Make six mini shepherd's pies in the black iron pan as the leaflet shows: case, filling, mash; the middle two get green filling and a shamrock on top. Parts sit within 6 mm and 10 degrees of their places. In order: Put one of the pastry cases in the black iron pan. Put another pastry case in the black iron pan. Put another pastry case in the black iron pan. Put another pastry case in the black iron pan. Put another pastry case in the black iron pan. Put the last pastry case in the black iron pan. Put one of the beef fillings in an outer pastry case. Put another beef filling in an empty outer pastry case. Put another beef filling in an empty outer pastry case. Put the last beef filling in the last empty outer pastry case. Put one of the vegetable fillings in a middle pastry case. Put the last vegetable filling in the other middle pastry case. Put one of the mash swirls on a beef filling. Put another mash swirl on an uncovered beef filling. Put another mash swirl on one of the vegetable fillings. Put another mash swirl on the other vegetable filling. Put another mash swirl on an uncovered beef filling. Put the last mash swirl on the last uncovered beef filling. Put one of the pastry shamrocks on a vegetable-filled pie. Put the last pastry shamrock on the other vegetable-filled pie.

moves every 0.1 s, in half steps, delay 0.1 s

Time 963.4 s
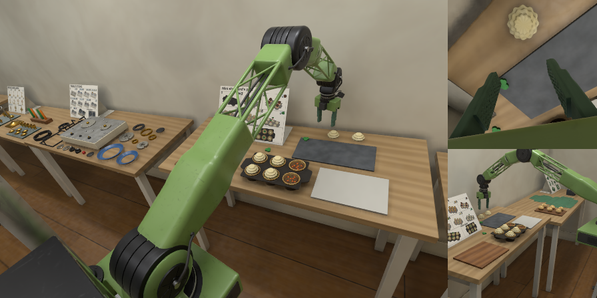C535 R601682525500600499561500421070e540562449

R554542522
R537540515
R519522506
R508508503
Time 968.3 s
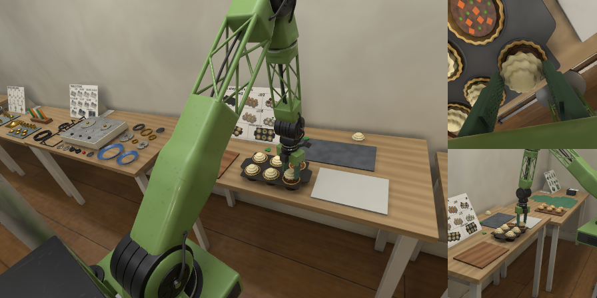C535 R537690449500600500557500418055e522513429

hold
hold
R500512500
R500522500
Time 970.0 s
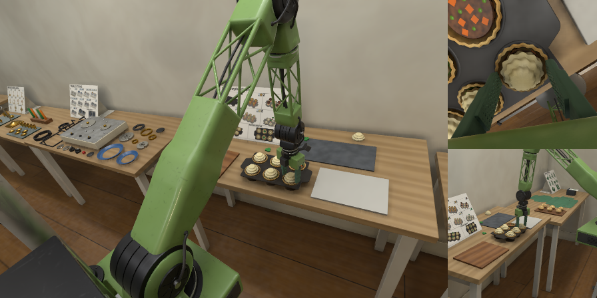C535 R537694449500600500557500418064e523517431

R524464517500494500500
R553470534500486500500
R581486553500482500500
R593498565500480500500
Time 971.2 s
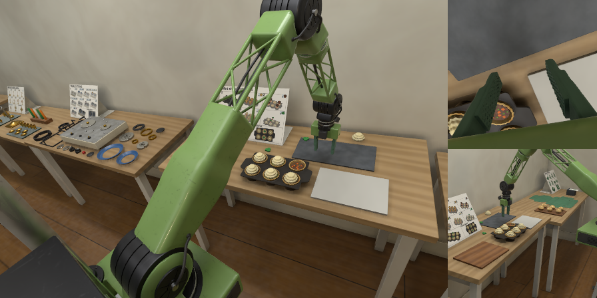C535 R586688482499600499584500446064e540534431

R593500565502478499500
R595500564502478499500
R595500564502480499500
R595502564501480497500
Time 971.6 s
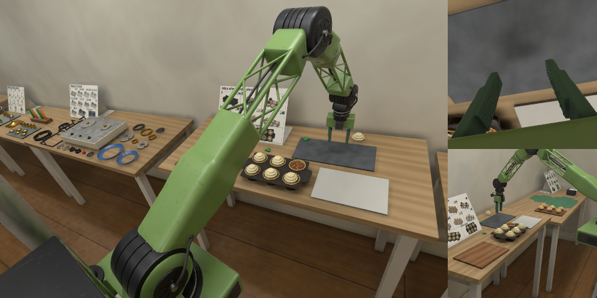C535 R607687495499600499592500460064e548550435

R593502563501478497500
R587502561502480499500
R583504557502482499500
R572510549502484499500
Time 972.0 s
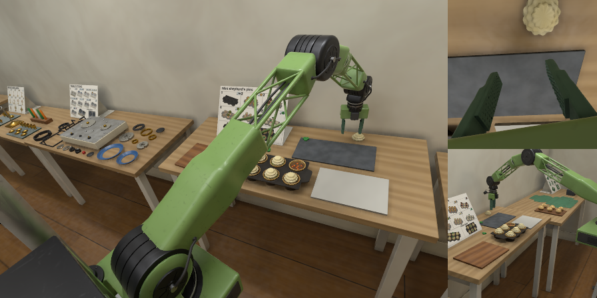C535 R626688509499600499597501474064e556571438

R558520538502486499500
R537520524501490497500
R514512511
R502500504
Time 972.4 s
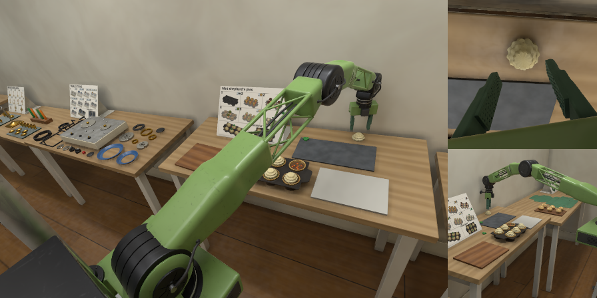C535 R637691515500600499599500483064e559587440

hold
R500502500500500500507
R500514500500494500500
R501536502500482500500
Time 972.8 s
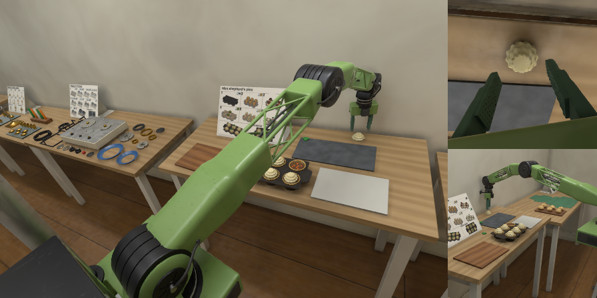C535 R636691516500600500599500484071e559587440

R501550502500482500500
R500552500500490500500
R500542500
R500532500
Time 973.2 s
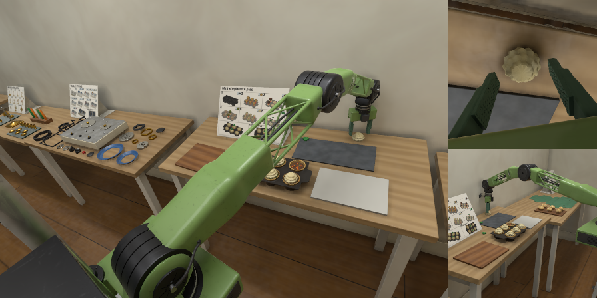C535 R636701516500600499600500494071e560595441

R500518500
hold
hold
hold
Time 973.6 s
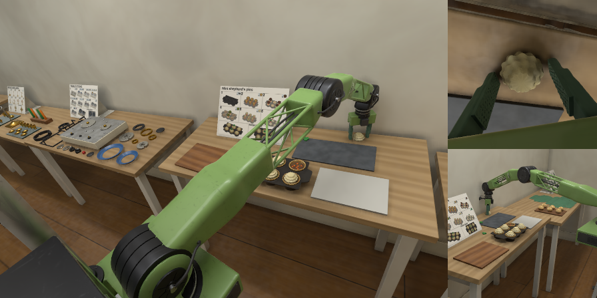C535 R637704516500600500600500494071e560596441

R500500500500500500478
hold
hold
hold
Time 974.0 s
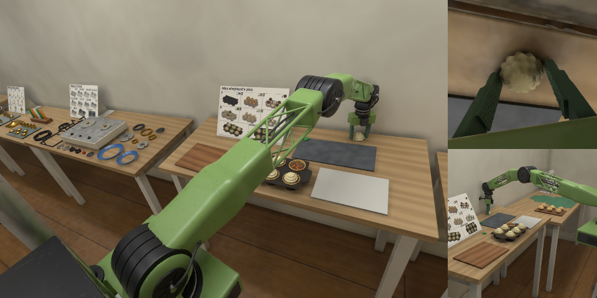C535 R637704516500600499600500494057e560596441

hold
hold
R500500500500500500490
R496488497
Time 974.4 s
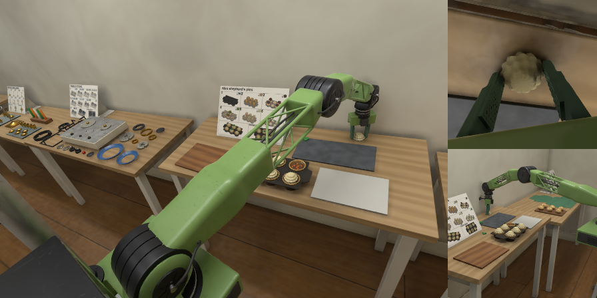C535 R637704516500600500600500494056e560596441

R488470495
R469462484500498500500
R443470471
R423478458500496500500
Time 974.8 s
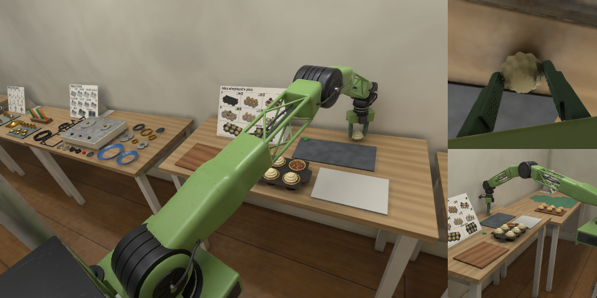C535 R630699512500600500600499495056e557581441

R413480452
R408484451499496503500
R406486451499496503500
R405486450498496501500
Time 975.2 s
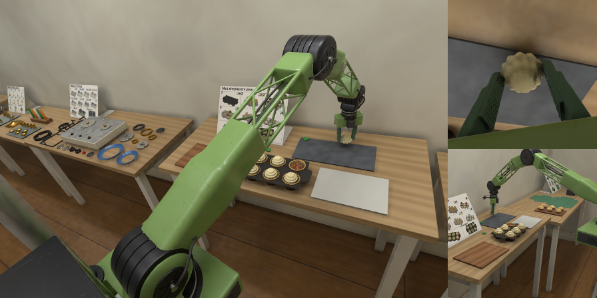C535 R611695502500600500600500498056e549557438

R405486450498496501500
R405486450499494503500
R405486450
R405486450498496501500
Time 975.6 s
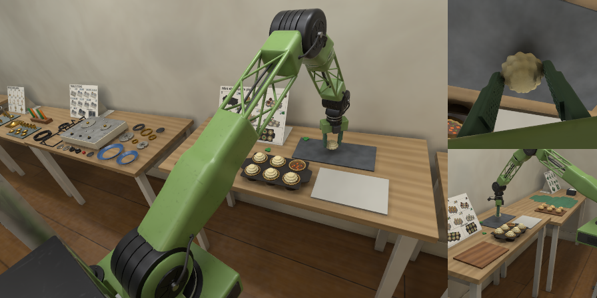C535 R590692491500600500600500501056e540540436

R406486451498496501500
R406486451498496501500
R406486451500496500500
R406488451500494500500
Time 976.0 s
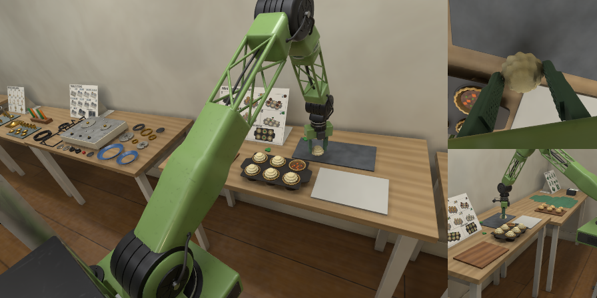C535 R570690480501600500600499504056e531527434

R407488449
R411492453499496503500
R427502463499496503500
R451514474
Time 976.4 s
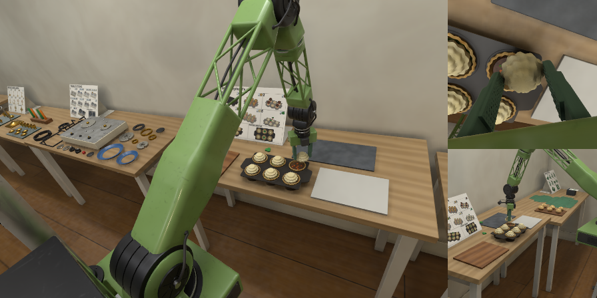C535 R551688471500600500600500507056e523519433

R476510488
hold
hold
hold
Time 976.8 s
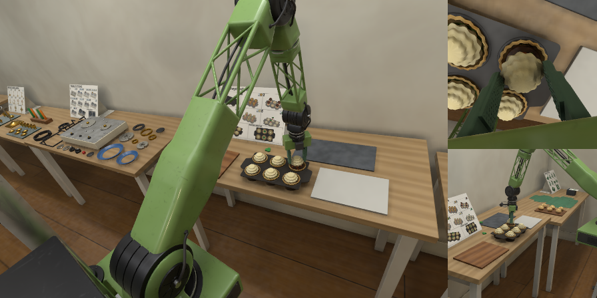C535 R548690469500600500600500507056e522519434

hold
R500512500500498500500
R501524502
R501526502
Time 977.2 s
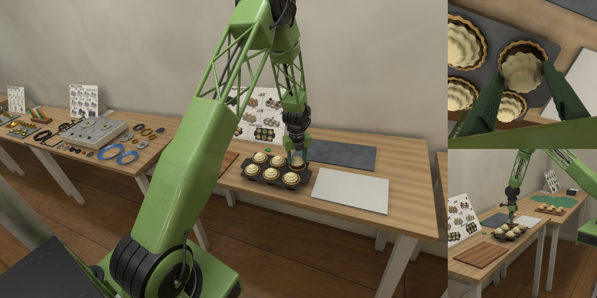C535 R548692469500600500600500508056e523521435

R500518500
hold
hold
hold
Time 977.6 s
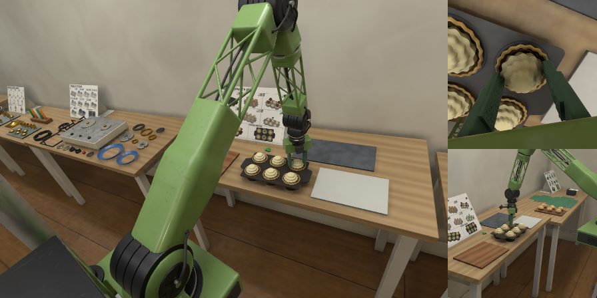C535 R548694469500600500600500508056e524523436

R500500500500500500515
R500500500500500500507
hold
hold
hold
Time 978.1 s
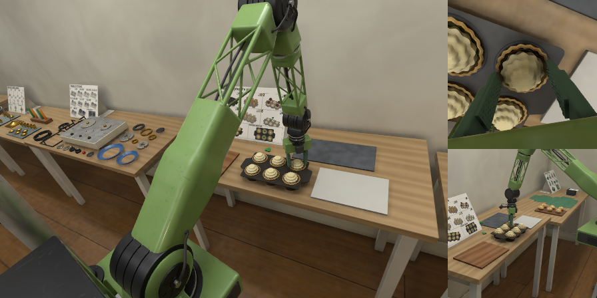C535 R548694469500600500600500508063e524523436

hold
R500494500
R499474503500502500500
R494454510500504500500
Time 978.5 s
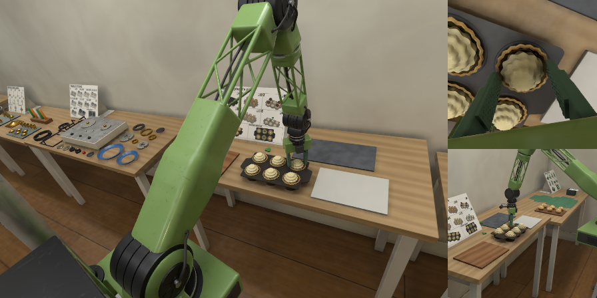C535 R548692469500600500600500508063e523521435

R479452538500508500500
R464462566500512500500
R454482582500514500500
R451496585500514500500
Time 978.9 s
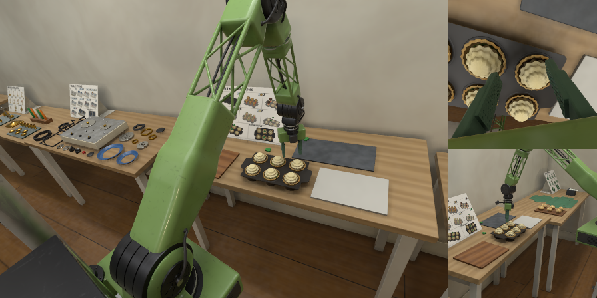C535 R542684481500600500600500500063e514517438

R453510589500514500500
R451516590500514500500
R452518587500514500500
R451522585500514500500
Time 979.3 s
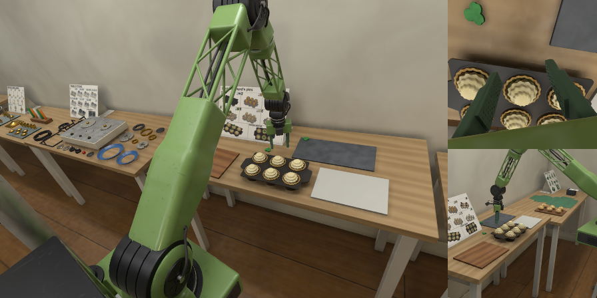C535 R531687500500600499599500489063e504524449

R453528584500514500500
R455536579502514499500
R468542561502512499500
R479542538502510499500
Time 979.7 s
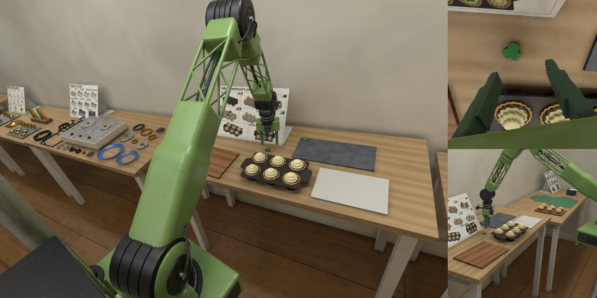C535 R522694516500600499598500479063e497534459

R491526518
hold
R500500500501500502500
hold
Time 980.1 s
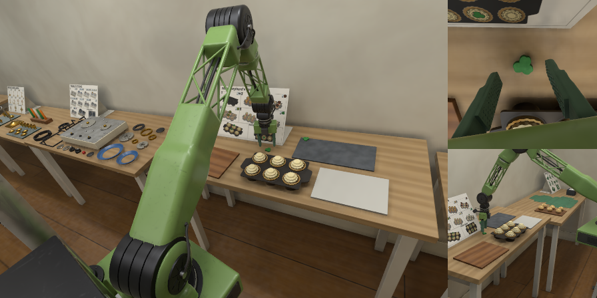C535 R521698519500600500597500477063e497537461

hold
R499516498500500500480
R500532496
R501538497
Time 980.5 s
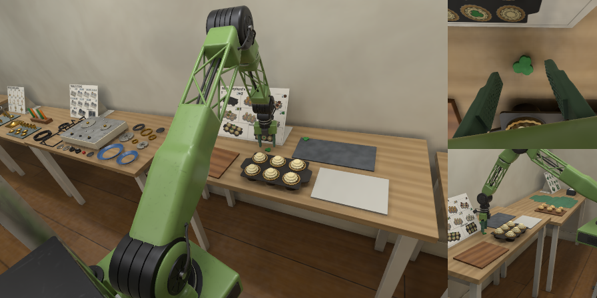C535 R521701518500600500597500477051e497539463

R500528500
R500518500
R500514500
R500508500
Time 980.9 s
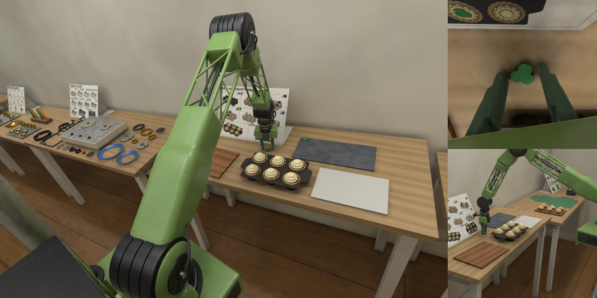C535 R521706518500600500597500477043e498543464

hold
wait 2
R500500500500498500479
hold
hold
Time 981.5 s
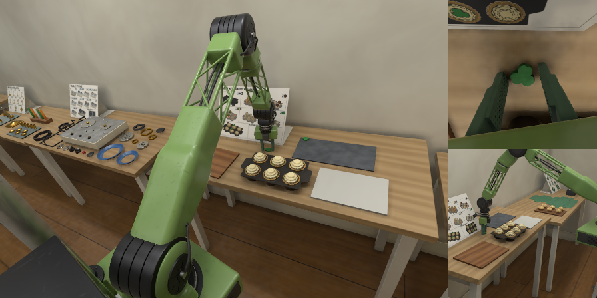C535 R521706518500600500597500477041e498543464

hold
hold
hold
R499488498
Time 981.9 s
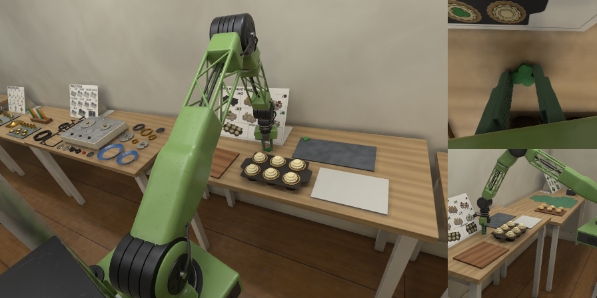C535 R521706518500600500597500478029e498543464

R500466496500498500490
R500440482500496500500
R496424457500492500500
R494426431500490500500
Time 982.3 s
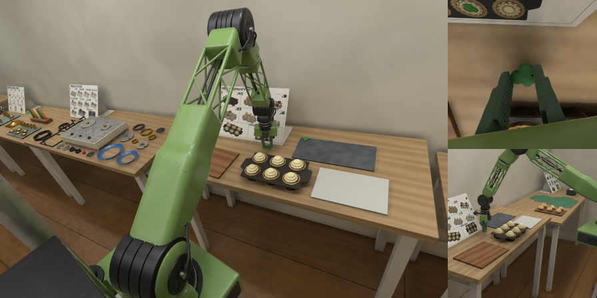C535 R521697516500600500598500480029e497533459

R493440411500490500500
R495456402498490501500
R492466396498488501500
R492474392498488501500
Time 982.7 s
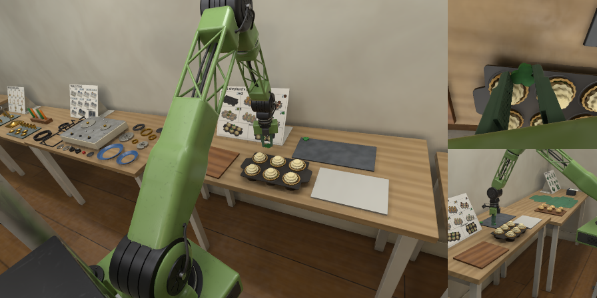C535 R519685496500600501599500487029e497517447

R492480392498490501500
R492488392498490501500
R491494390497488499500
R494508404499490498500
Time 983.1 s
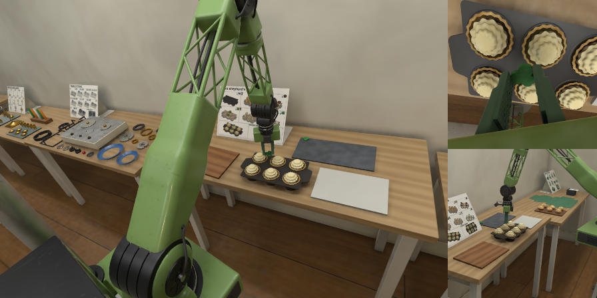C535 R518682473500600500600500496029e500508438

R494526431500492500500
R498530461498494501500
hold
R499502498
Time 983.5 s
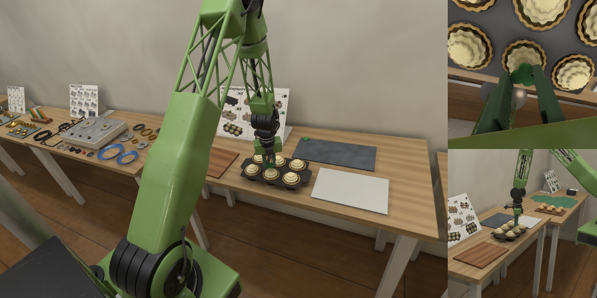C535 R517686460500600500600500501029e504510438

hold
R500502500
R500504500
R500512500500498500500
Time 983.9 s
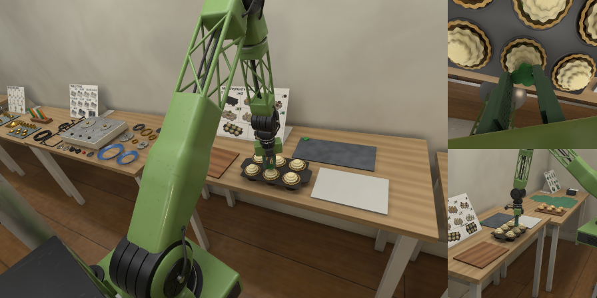C535 R517686460500600500600500501029e504510438

R500518500
R500516500
R500510500
hold
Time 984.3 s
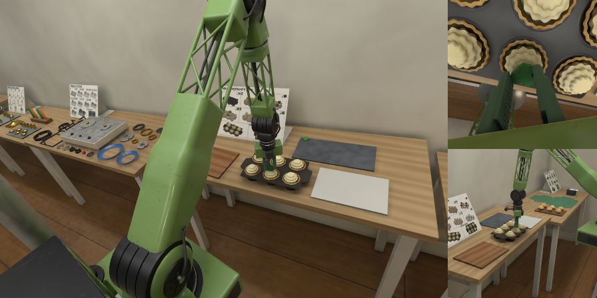C535 R517689460500600500600500502029e505513440

hold
hold
hold
R500500500500500500515
R500500500500500500511
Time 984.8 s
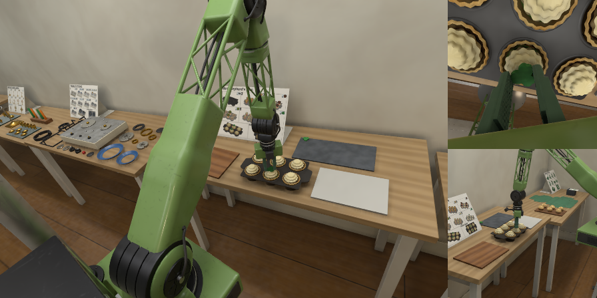C535 R517689460500600500600500502029e505513440

hold
hold
hold
R500498500
R505488504
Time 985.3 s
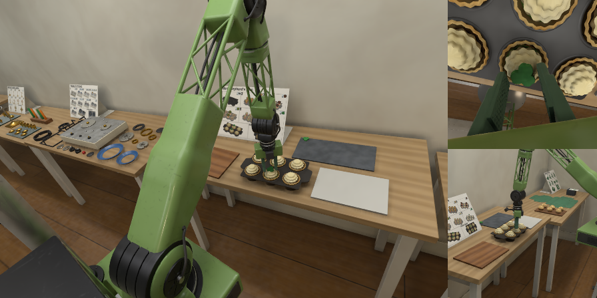C535 R517689460500600500600500502040e505513440

R511470512500498500500
R528466533
R550478560500496500500
R566498576500494500500
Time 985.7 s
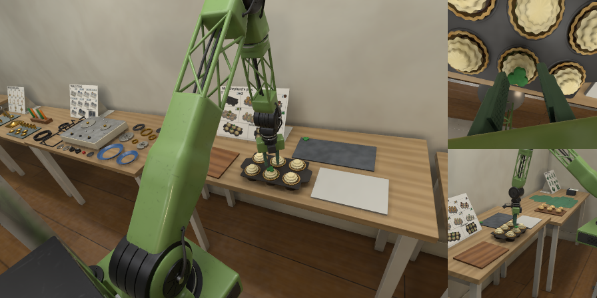C535 R523684467500600500600500504040e505510437

R570508581
R570512581500496500500
R571514583502494499500
R571514583502494499500
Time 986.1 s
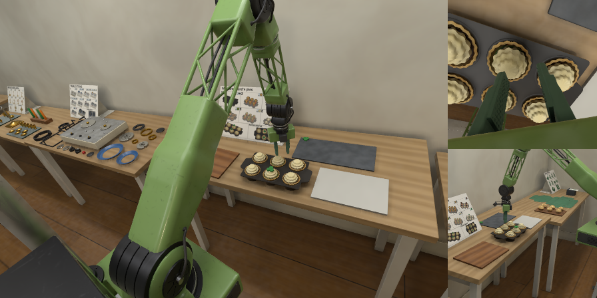C535 R538686485500600499600500508040e511519441

R570512581502496499500
R569514582502496499500
R569514582502496499500
R570514581500496500500
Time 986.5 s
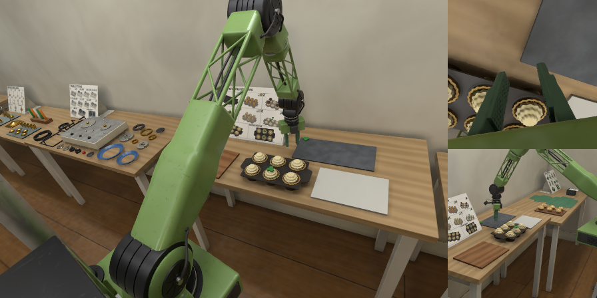C535 R553688502500600500599500511040e517531447

R570514581500494500500
R570514581502494499500
R570514581502496499500
R561518572502496499500
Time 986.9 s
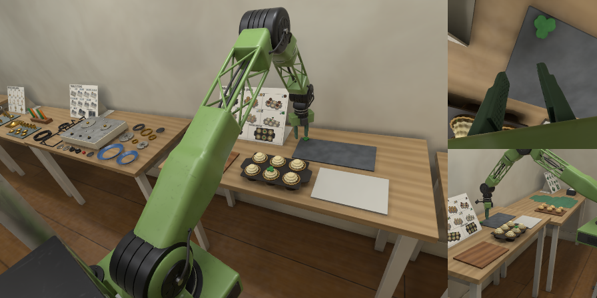C535 R568691520499600499599501515040e524546452

R546528555
R528524533502498499500
R512514514
hold
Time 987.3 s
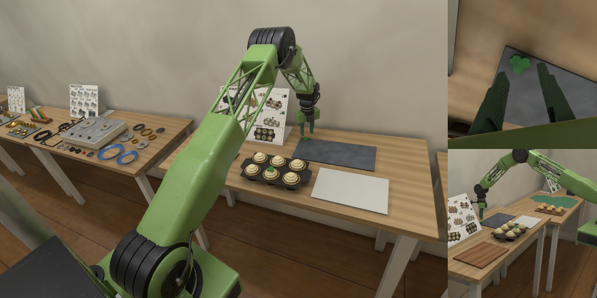C535 R575696528499600499599501517040e527556456

hold
hold
R497516499499500498503
R495532498499502498500
